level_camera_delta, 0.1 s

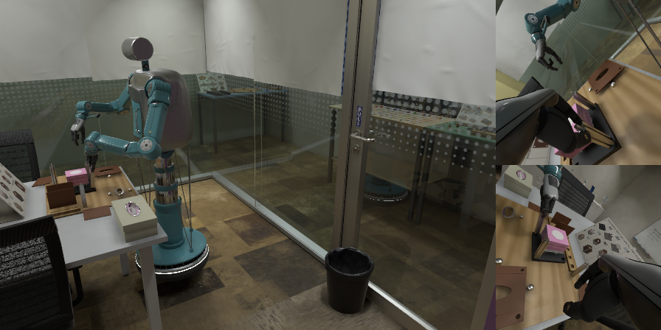R -1002 566 2022, 0 100 0, -27 0 -96, 17, tips 15 24 125, 15 69 125, 6 44 74. L -826 630 1741, -17 98 4, 59 13 -80, 4, tips 16 -33 124, 16 -59 125, 7 -45 63. Base. Camera 1517, -1 34 94, 100 2 0

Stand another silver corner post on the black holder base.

R500500500500500500499t500499500i500500501m500500500 L500500500500500500496t500492498i501508497m500500500
